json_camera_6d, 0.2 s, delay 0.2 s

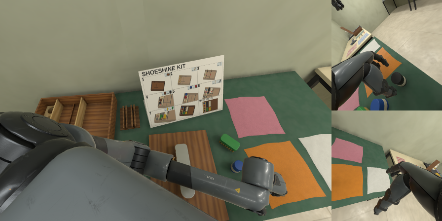R 653 196 366, 0 56 83, 48 -73 49, 96, tips 17 -13 122, 29 106 123, 6 107 125, -18 107 121. L 352 292 576, 0 56 83, -100 -2 1, 47, tips 17 -3 124, 27 -89 125, 6 -44 75, -13 -40 67. Base. Head 29 56. Camera 746, 0 -56 -83
{"right": {"position": [0.653, 0.196, 0.366], "rotation": [-0.879, -0.396, 0.267, 0.478, -0.729, 0.491], "gripper": 0.096, "thumb": [0.017, -0.013, 0.122], "index": [0.029, 0.106, 0.123], "middle": [0.006, 0.107, 0.125], "ring": [-0.018, 0.107, 0.121]}, "left": {"position": [0.352, 0.292, 0.576], "rotation": [-0.027, 0.826, -0.562, -1.000, -0.023, 0.014], "gripper": 0.047, "thumb": [0.017, -0.003, 0.124], "index": [0.027, -0.089, 0.125], "middle": [0.006, -0.044, 0.075], "ring": [-0.013, -0.040, 0.067]}, "base": [0.000, 0.000, 0.000], "head": [0.498, 0.978]}

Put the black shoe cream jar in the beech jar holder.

{"right": {"position": [0.653, 0.196, 0.366], "rotation": [-0.879, -0.396, 0.267, 0.478, -0.729, 0.491], "gripper": 0.096, "thumb": [0.017, -0.013, 0.122], "index": [0.029, 0.106, 0.124], "middle": [0.006, 0.107, 0.125], "ring": [-0.018, 0.107, 0.121]}, "left": {"position": [0.351, 0.306, 0.588], "rotation": [-0.027, 0.826, -0.562, -1.000, -0.023, 0.015], "gripper": 0.036, "thumb": [0.017, -0.009, 0.124], "index": [0.027, -0.083, 0.125], "middle": [0.006, -0.044, 0.074], "ring": [-0.013, -0.040, 0.066]}, "base": [0.000, 0.000, 0.000], "head": [0.498, 0.978]}
